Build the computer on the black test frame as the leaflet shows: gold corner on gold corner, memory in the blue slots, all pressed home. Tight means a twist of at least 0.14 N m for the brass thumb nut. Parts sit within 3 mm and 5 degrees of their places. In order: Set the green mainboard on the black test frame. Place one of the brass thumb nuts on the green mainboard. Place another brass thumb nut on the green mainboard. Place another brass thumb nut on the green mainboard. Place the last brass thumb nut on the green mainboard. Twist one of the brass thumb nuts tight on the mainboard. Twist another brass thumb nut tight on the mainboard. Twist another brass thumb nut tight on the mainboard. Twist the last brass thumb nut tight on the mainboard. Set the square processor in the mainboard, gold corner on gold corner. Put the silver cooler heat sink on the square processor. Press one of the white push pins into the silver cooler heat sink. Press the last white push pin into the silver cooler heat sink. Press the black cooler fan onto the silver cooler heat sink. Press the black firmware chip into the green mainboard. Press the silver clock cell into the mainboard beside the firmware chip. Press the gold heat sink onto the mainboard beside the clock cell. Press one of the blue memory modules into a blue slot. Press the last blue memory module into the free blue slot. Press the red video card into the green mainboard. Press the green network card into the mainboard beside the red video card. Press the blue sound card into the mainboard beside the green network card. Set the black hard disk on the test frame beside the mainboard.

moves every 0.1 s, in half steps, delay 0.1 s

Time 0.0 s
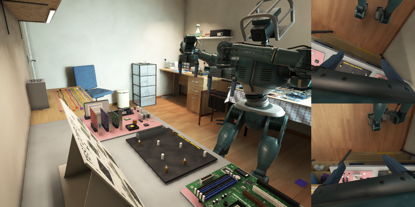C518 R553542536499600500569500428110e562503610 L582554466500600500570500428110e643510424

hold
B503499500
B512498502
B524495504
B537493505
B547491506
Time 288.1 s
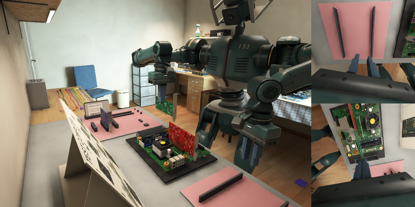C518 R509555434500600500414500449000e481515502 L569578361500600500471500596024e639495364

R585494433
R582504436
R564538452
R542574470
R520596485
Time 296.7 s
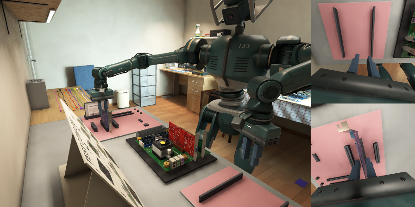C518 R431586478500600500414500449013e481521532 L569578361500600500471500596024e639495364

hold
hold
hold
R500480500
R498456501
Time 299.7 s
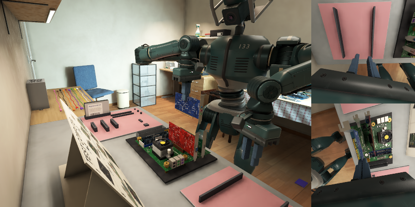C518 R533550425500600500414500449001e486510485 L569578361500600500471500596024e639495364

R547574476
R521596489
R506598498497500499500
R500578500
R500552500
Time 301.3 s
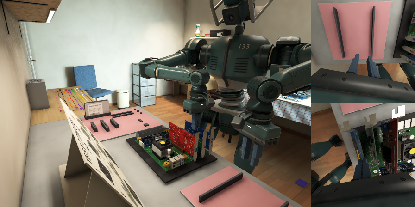C518 R542581421500600499414500449001e492525477 L569578361500600500471500596024e639495364

hold
R500514500
R500524500
R500532500
R500538500
R500540500
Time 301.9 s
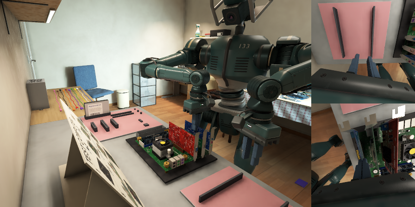C518 R542581421499600499414499449001e492525477 L569578361500600500471500596024e639495364

R500538500
R500528500
R500516500
R500506500
R500498500
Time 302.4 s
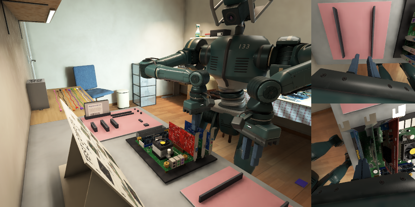C518 R542582421500600499414500449001e492525477 L569578361500600500471500596024e639495364

R500496500
hold
hold
R501498497500500500511
R501500497
R500500500
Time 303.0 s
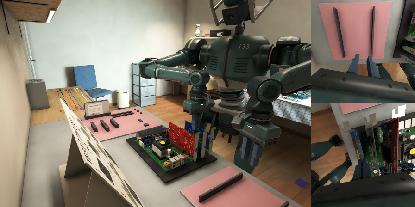C518 R542581420500600499414500449006e492525477 L569578361500600500471500596024e639495364

hold
hold
hold
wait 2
R500482500
R500458500
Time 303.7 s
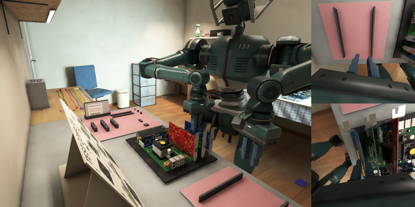C518 R542581421500600500414500449011e492525477 L569578361500600500471500596024e639495364

R499428498
R493414505500502500528
R466438527500512500500
R434478549500524500500
R417502562500528500500
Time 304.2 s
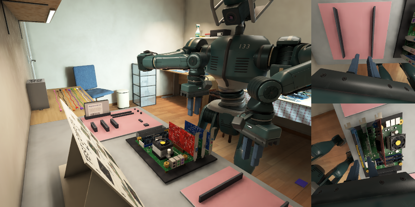C518 R537565424500600499411500454028e489517479 L569578361500600500471500596024e639495364

R415508566500528500500
R416508565502530499500
R416508565502530499500
R416510565500528500500
R415510566500528500500
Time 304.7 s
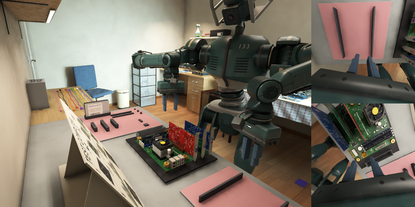C518 R514567441500600499402500480039e480517505 L569578361500600500471500596024e639495364

R416508565500530500500
R416508563503530501500
R416508563503528501500
R414508564500528500500
R414508564500530500500
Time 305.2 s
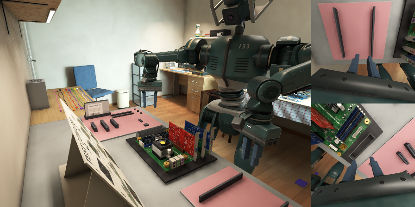C518 R491569458500600500400500507039e480517531 L569578361500600500471500596024e639495364

R415508566501530502500
R416510563501528502500
R416510563500528500500
R414508564500530500500
R415508566500530500500
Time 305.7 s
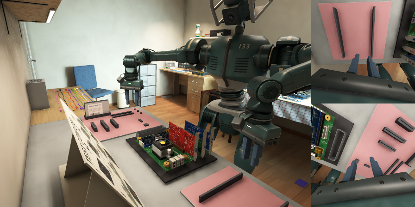C518 R468571476500600499406500533039e485515547 L569578361500600500471500596024e639495364

R416508565501528502500
R416508563501528502500e506490515
R414508564500530500500
R412508564500530500500
R415510566503528501500
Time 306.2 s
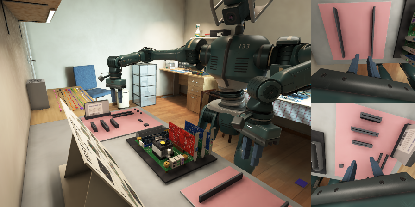C518 R445573493500600499418501558039e488513554 L569578361500600500471500596024e639495364

R416508563501528502500
R416508563501530502500
R414508564501530502500
R413508562501528502500
R418506558501526502500
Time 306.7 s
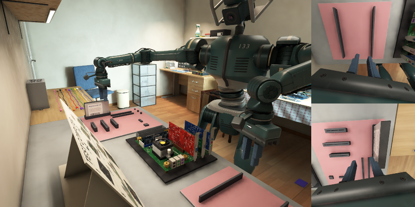C518 R422575510500600500437500578039e486514550 L569578361500600500471500596024e639495364

R436504544501520502500
R456504529501514502500
R477502514
hold
hold
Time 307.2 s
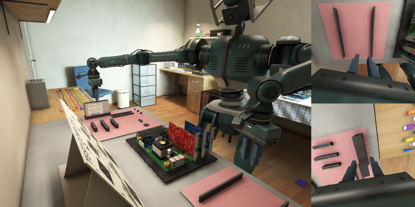C518 R410577519500600500448500585039e482516538 L569578361500600500471500596024e639495364

R500500500
R500502500
R501514497500502500500
R505530496
R503540497
R502542499
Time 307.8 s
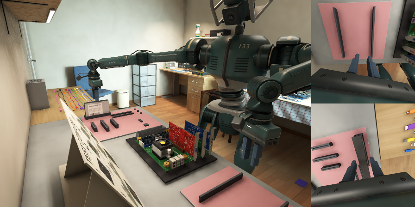C518 R410579519499600500449500586039e482517538 L569578361500600500471500596024e639495364

R502534499
R500522500
R500510500
hold
hold
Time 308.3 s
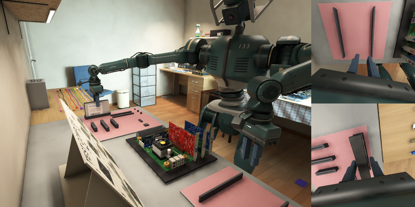C518 R410587518500600500449500586039e482520537 L569578361500600500471500596024e639495364

R500500500500502500460
hold
hold
hold
hold
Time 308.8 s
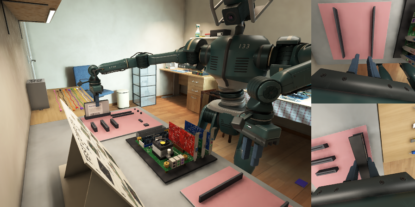C518 R410587518500600500449500586026e482520537 L569578361500600500471500596024e639495364

hold
R500480500
R500456500
R500422500500500500500
R505404496
R532430474
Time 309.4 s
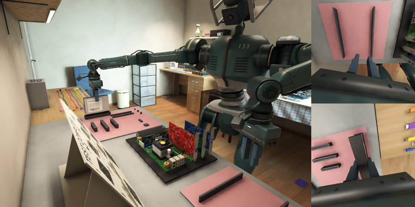C518 R410576518500600500449500586026e482517539 L569578361500600500471500596024e639495364

R564470452
R583496438e520486554
R585502434
R588504431
R588504431
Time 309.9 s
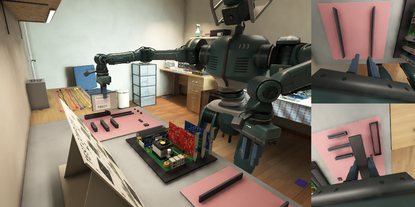C518 R428571505499600500449499586026e486513551 L569578361500600500471500596024e639495364

R587504432
R587502432
R587502432
R587502432
R585504433
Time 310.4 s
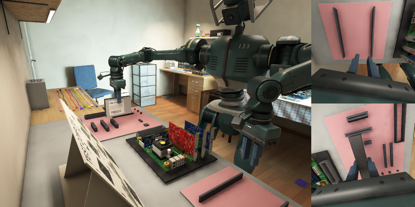C518 R451572487499600500449499586026e487513553 L569578361500600500471500596024e639495364

R585504433
R585502433
R585502433
R585502434500500500500e481508449
R585502434e481508443
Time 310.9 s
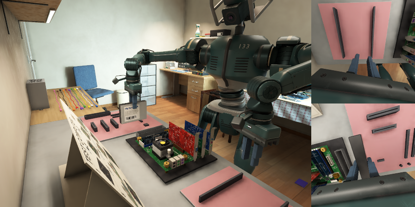C518 R474574469499600500449499586026e484516545 L569578361500600500471500596024e639495364

R582502436e482508436
R578502437e484510431
R564500450
R545498466
R524498484
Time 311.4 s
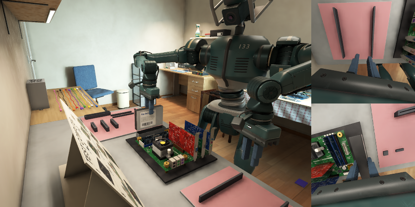C518 R494575454499600500449499586026e480518528 L569578361500600500471500596024e639495364

hold
hold
hold
R498502501
R496508502
R496508502501500502500
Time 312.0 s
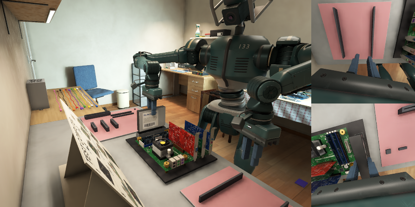C518 R495576453499600500449499586026e480519526 L569578361500600500471500596024e639495364

R498504501
R502502499
R502502499
R500502500
R501502502
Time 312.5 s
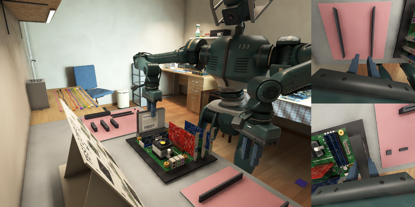C518 R495578453498600501449499586026e480520526 L569578361500600500471500596024e639495364

R501504502
R500504500
R500504500500500500500
R500502500
R500502500
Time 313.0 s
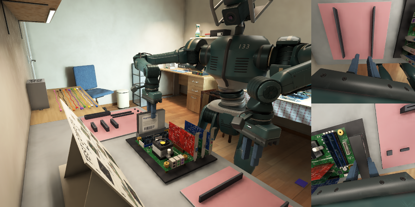C518 R495580453499600500449499586026e480521526 L569578361500600500471500596024e639495364

R500502500
R500502500
R500502500
R500502500
R500502500
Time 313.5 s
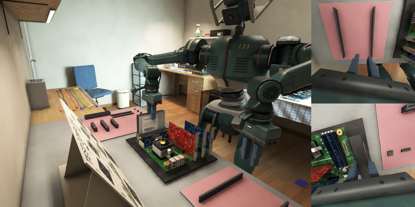C518 R495582453499600500449499586026e480521526 L569578361500600500471500596024e639495364

R500502500
R500502500
R500502500
R500504500
R500504500
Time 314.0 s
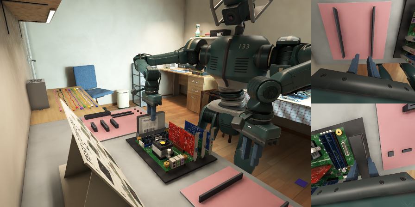C518 R495583453499600500449499586026e480522526 L569578361500600500471500596024e639495364

R500502500
R500502500
R500504500
R500508500
R500508500
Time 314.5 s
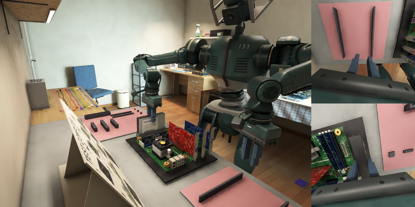C518 R495585453499600500449499586026e480522526 L569578361500600500471500596024e639495364

R500504500
hold
hold
R500502500500500500510
hold
R501500502
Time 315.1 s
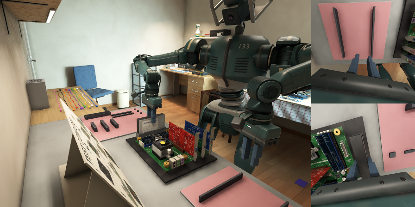C518 R495586453499600500449499586032e480523526 L569578361500600500471500596024e639495364

hold
hold
hold
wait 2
R500480500
R500454500
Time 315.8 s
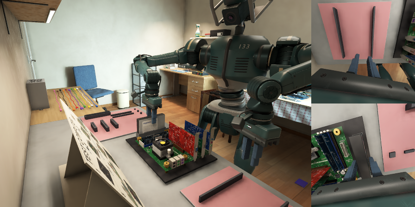C518 R495586453499600500449499586036e480523526 L569578361500600500471500596024e639495364

R500424500
R504406505500500500534
R523408525e499458518
R548422547e503464533
R557430561
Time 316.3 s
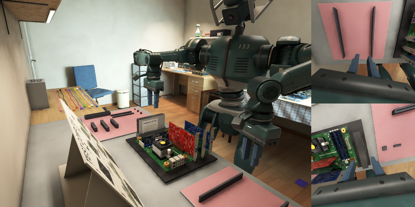C518 R498565457498600500449499586050e480516528 L569578361500600500471500596024e639495364

R557436561
R546452548
R531468533
R515484515
R504494505
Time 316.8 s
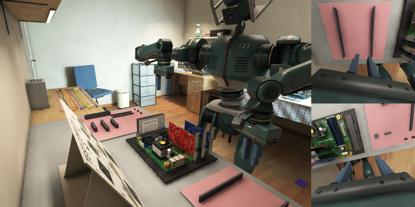C518 R510552469498600500449500586070e481510537 L569578361500600500471500596024e639495364

hold
hold
hold
hold
hold
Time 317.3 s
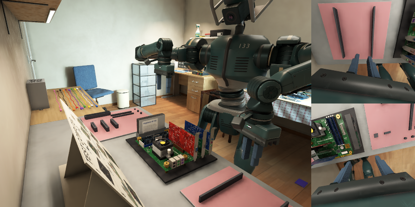C518 R510551469499600500449499586070e481510537 L569578361500600500471500596024e639495364

hold
hold
hold
hold
hold
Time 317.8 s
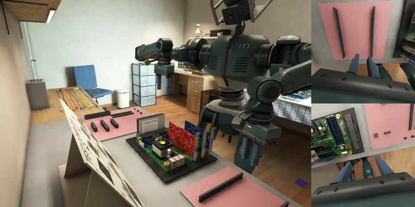C518 R510551469499600500449499586070e481510537 L569578361500600500471500596024e639495364

done
